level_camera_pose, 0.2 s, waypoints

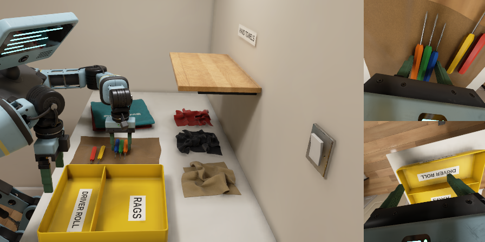R -313 500 748, 0 100 0, -10 0 99, 110. L -208 632 1166, 0 100 1, -99 0 -11, 53. Base. Camera 661, 2 40 92, 100 -5 0
R422625437500600500490500599110 L448658541500600501401500489053 B500500500

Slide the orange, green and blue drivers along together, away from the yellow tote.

L448659545500600501401500489050
